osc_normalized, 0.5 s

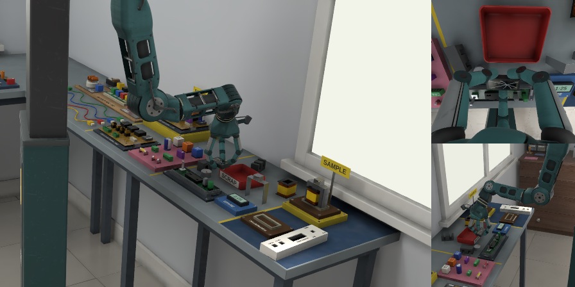R 436 166 873, 8 2 -100, -19 -98 -4, 31, tips 0 -19 149, 15 9 149, -30 17 154. Base. Camera -228 -1640 1622, 31 89 -34, 95 -30 10

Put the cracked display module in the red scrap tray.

[0.441, 0.028, -0.036, 0.041, -0.084, -0.029, 0.80, 0.000, 0.045, -0.020, -0.047, -0.026, -0.027, 0.053, -0.033, -0.032, 0.000, 0.000, 0.000]
